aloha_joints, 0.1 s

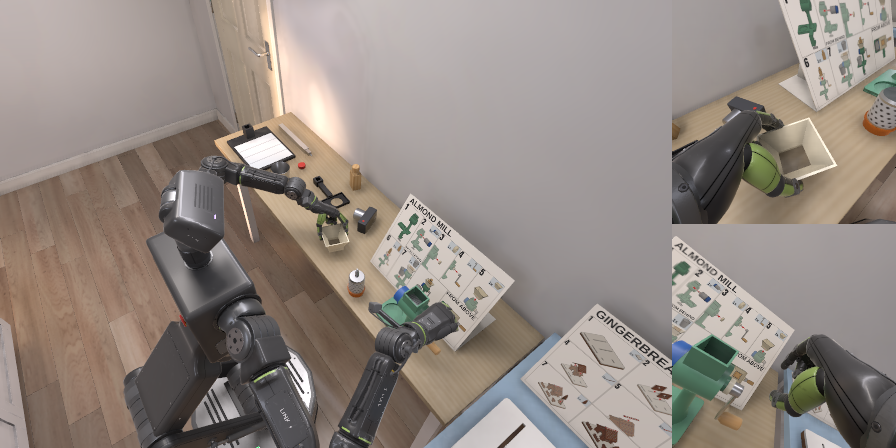R joints -41 78 55 126 56 -48 36, 461 -413 242, 47 -1 -88, 88 -1 47, 22, tips 15 21 124, 15 73 126, 6 43 74, -10 41 66, -22 39 60. L joints 68 54 -81 105 75 -39 42, 494 116 62, -15 -45 -88, -95 32 0, 74, tips 15 -5 124, 24 -96 125, 7 -92 125, -10 -40 60, -21 -40 54. Torso joints 356. Base. Camera -35 -654 1166, 38 54 -75, 81 -58 0
[1.183, 0.939, -1.415, 1.830, 1.315, -0.684, 0.728, 0.77, 0.015, -0.005, 0.124, 0.024, -0.096, 0.125, 0.007, -0.092, 0.125, -0.010, -0.040, 0.060, -0.021, -0.040, 0.054, -0.724, 1.354, 0.953, 2.195, 0.973, -0.841, 0.629, 0.23, 0.015, 0.021, 0.124, 0.015, 0.073, 0.126, 0.006, 0.043, 0.074, -0.010, 0.041, 0.066, -0.022, 0.039, 0.060, 0.356, 0.000, 0.000, 0.000]

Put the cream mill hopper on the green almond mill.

[1.262, 0.902, -1.398, 1.820, 1.347, -0.788, 0.804, 0.62, 0.017, -0.037, 0.122, 0.023, -0.077, 0.126, 0.006, -0.074, 0.123, -0.010, -0.041, 0.058, -0.021, -0.040, 0.053, -0.724, 1.354, 0.953, 2.194, 0.973, -0.840, 0.628, 0.23, 0.015, 0.021, 0.124, 0.015, 0.072, 0.126, 0.006, 0.043, 0.075, -0.010, 0.041, 0.066, -0.021, 0.039, 0.060, 0.356, 0.000, 0.000, 0.000]
